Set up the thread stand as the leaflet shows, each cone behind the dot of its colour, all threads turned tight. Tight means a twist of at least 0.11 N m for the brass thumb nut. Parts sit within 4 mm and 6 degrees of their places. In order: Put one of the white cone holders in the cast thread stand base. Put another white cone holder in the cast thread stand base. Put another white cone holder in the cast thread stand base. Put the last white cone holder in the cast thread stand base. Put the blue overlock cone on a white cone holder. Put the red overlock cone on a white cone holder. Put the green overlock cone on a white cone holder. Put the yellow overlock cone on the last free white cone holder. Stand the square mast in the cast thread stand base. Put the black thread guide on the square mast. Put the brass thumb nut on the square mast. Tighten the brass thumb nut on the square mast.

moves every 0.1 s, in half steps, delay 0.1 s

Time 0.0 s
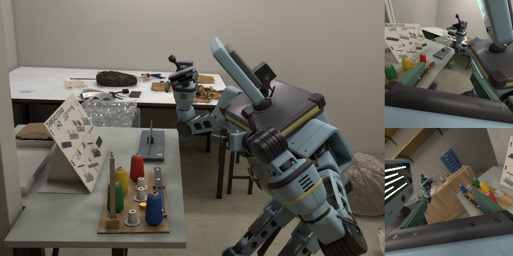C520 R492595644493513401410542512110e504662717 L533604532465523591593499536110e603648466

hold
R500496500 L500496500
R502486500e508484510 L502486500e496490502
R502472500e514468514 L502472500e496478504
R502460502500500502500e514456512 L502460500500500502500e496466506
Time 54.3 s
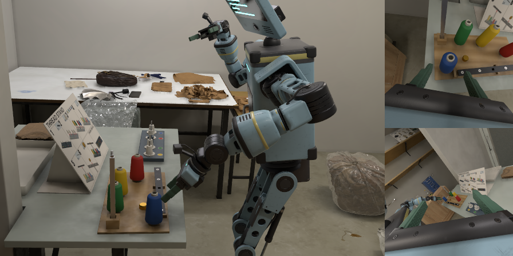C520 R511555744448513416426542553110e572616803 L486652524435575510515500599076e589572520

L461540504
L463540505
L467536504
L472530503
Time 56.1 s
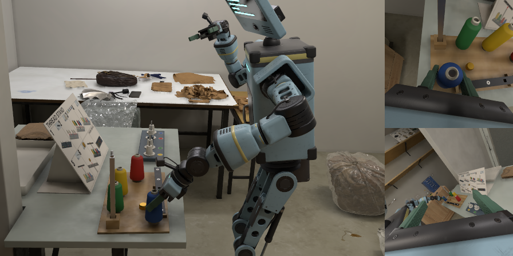C520 R511555744448513416426542553110e572616803 L474661525435575510515500599049e577583520

L499472515
L499482542499504502500
L498486571499508502500
L497488594500510500500
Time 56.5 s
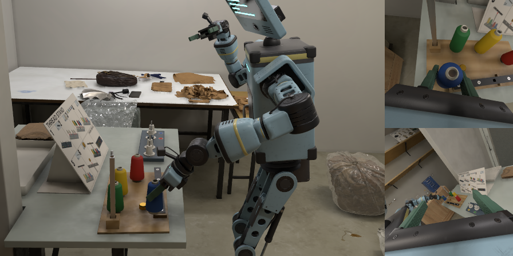C520 R511555744448513416426542553110e572616803 L474656532435575511517501599049e579580520

L496488608501510498500
L496486615500510500500
L496488615502512501500
L497488613502512501500
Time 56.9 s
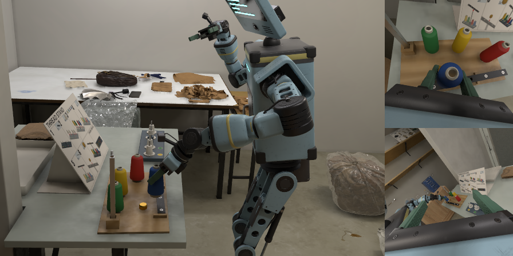C520 R511555744448513416426542553110e572616803 L473653555436575516525501597049e576583520

L497488613500510500500
L497488613500510500500
L497488613500512500500e444534516
L497488613500512500500
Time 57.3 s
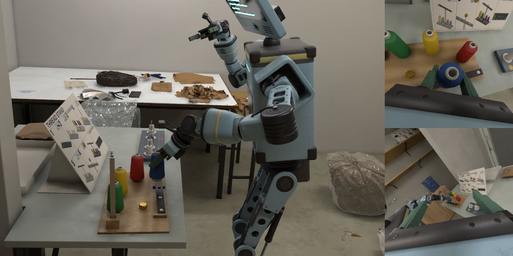C520 R511555744448513416426542553110e572616803 L473651580438575521532500595049e567590521

L497486613502510501500
L500494611501510498500
L499490613500510500500
L497488613500510500500
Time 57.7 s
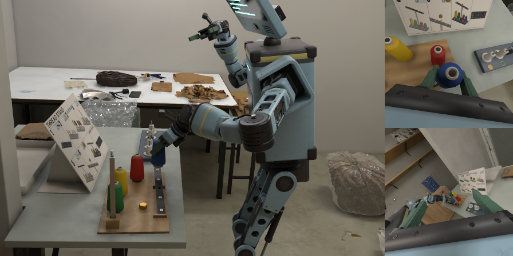C520 R511555744448513416426542553110e573616803 L472649604440575526540500592049e552599527

L497488613500510500500e421536556
L497488613500512500500e420530564
L497490613502512501500e424530572
L497490613502510501500e428526578
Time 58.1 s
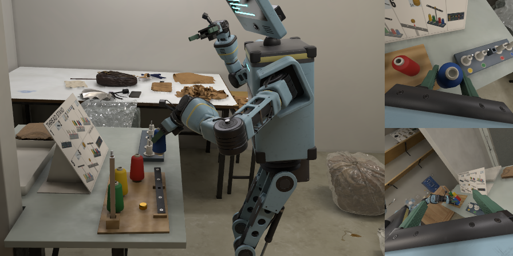C520 R511555744448513416426542553110e572616803 L471646629442575531547500588049e535607540

L497490613500510500500
L497488613500512500500
L498492611500510500500
L495490612500510500500e448506595
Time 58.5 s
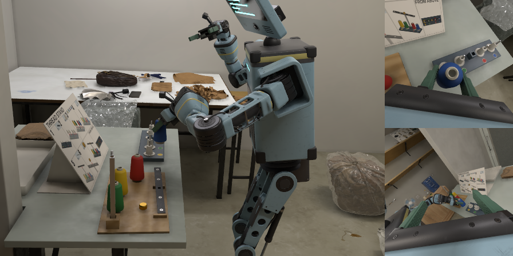C520 R511555744447513416426542553110e572616803 L470644654445575536554499584049e520613558

L495490612500512500500e454500596
L495490612502512501500e462500597
L495492612502510501500e468498597
L495490612500510500500
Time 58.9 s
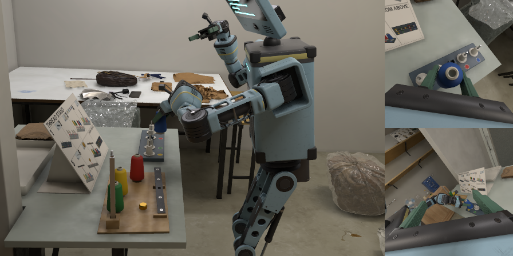C520 R511555744448513416426542553110e572616803 L468643679448575540561499579049e510614579

L495490612500510500500
L493492611502510501500
L493492607501512503500
L495492587
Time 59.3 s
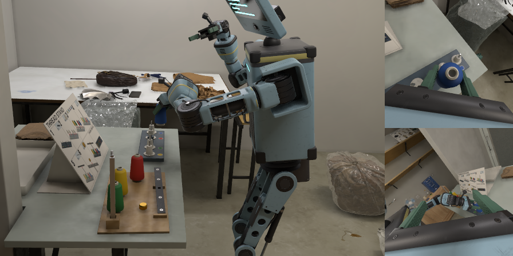C520 R511555744448513416426542553110e572616803 L467641704452575544567499574049e505612602

L497494562502506501500
L496498530
hold
hold
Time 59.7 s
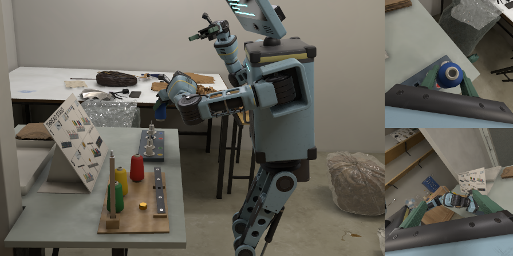C520 R511555744448513416426542553110e572616803 L466640715453575546570499572049e505610615

hold
L481500519498500499500
L462500538
L452500550
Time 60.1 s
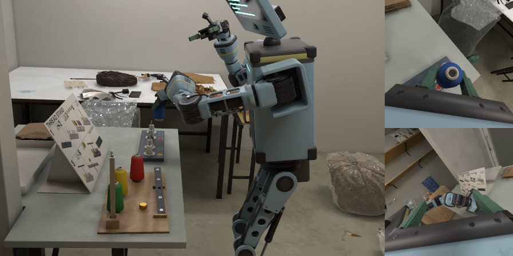C520 R511555744448513416426542553110e572616803 L463640717453576546570499572049e505610616

L450504549501500498500
L464522534
L482542515
L494550504
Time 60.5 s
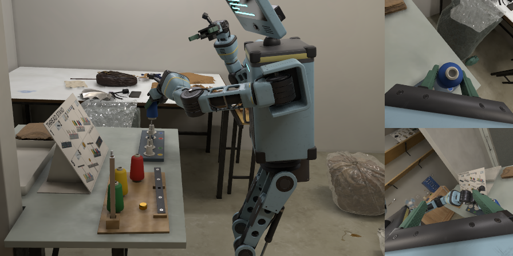C520 R511555744447513416426542553110e572616803 L454644726454576546570499572049e508607629

L499544502
L502540501
L502534501
L501534498
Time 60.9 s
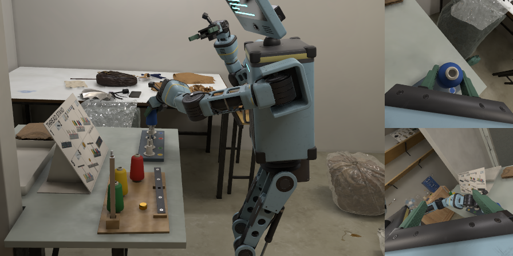C520 R511555744448513416426542553110e572616803 L454654726454576546570499572049e510611630

L501532498
L501526498
L500518500
hold
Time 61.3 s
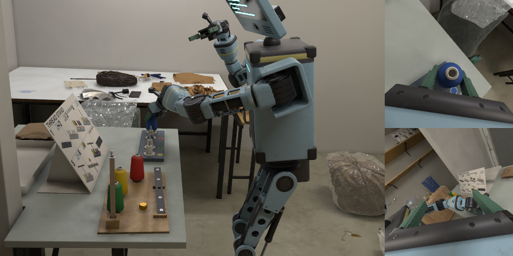C520 R511555744448513416426542553110e572616803 L454660726454576546570499572049e511614631

L500502500
hold
hold
L500500500498500499515
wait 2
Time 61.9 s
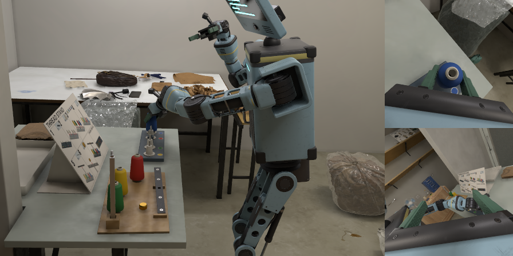C520 R511555744448513416426542553110e572616803 L454661726454576546570499572053e511614631

hold
hold
hold
L509484490500500500512
L519468481
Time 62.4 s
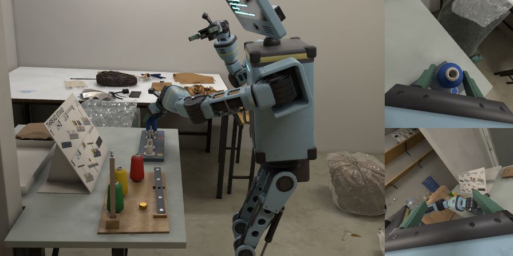C520 R511555744448513416426542553110e572616803 L454660726454576545570499572064e511614632

L523460476
L524462476
L521466480500500500500
L518472478
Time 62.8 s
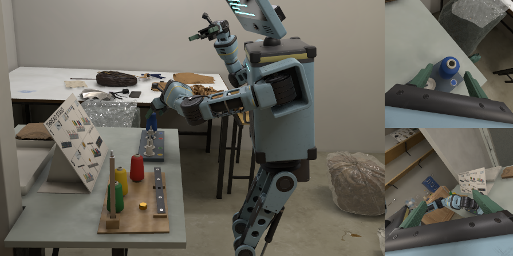C520 R511555744448513416426542553110e572616803 L459652721454576546570499572076e508613624

L511482466
L505490445
L503492421
L502492402
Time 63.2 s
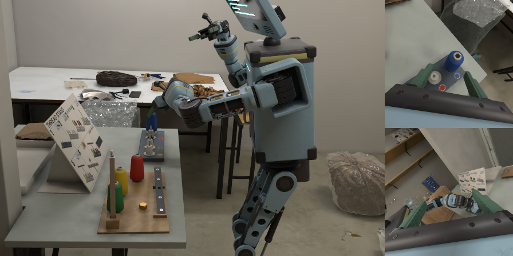C520 R511555744448513416426542553110e572616803 L462648711454576545570500572076e506613615

L502492396500498500500e498498396
L503494394
L501494393
L501494393
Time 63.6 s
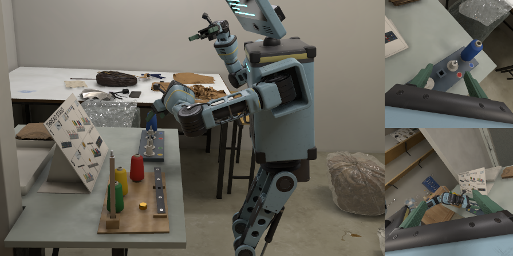C520 R511555744448513416426542553110e572616803 L462646688453576545569500573076e506614593

L501496393
L501498393
L501500393e540484404
L499500394e543480407
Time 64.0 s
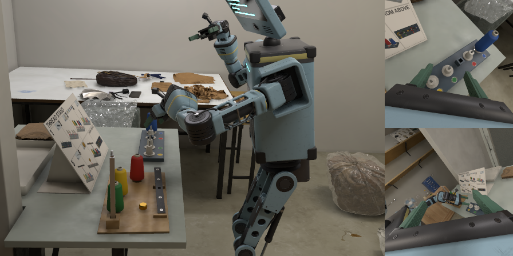C520 R511555744448513416426542553110e572616803 L463645665453576545569500572076e512613571

L499500394e550480411
L499504394e554482417
L499502394500498500500e560478421
L499506392e562476426
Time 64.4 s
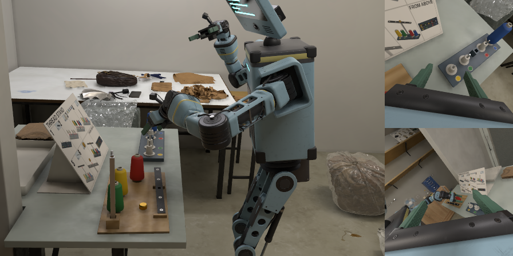C520 R511555744448513416426542553110e572616803 L463645641453576545569500573076e523608551

L499504394e564474432
L499504394500500500500e564472439
L499504394
L499508394
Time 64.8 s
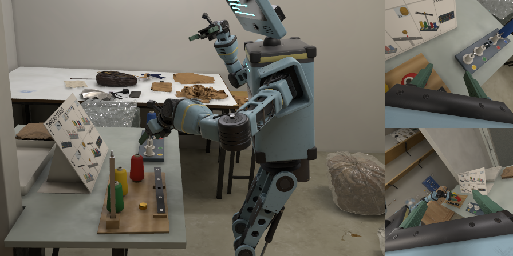C520 R511555744448513416426542553110e572616803 L463646618452576545568500573076e537603536

L497506394
L497508398
L498506417
L498504442
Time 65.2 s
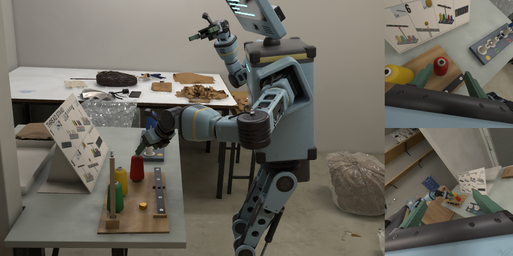C520 R511555744448513416426542553110e572616803 L463647596452576545568500573076e550597528

L499502470
L499500489500498500500
hold
hold
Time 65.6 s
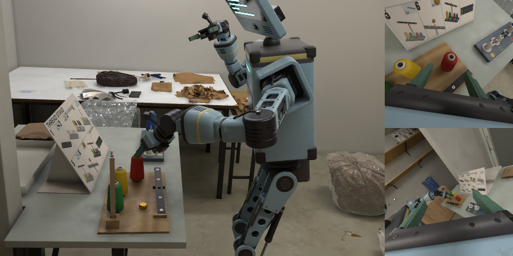C520 R511555744448513416426542553110e572616803 L463648590452576544568500574076e554595526

L490516511
L481534521
L475542525
L475542525
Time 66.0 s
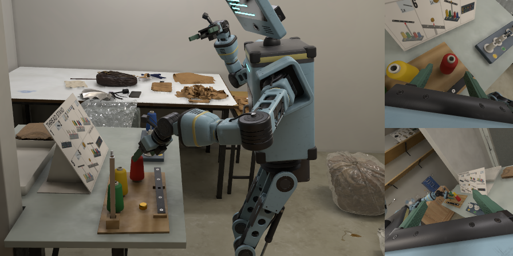C520 R511555744448513416426542553110e572616803 L460652593452576545568500573076e551598527

L475542525499500502500
L476540524e470520522
L478536522
L479530518
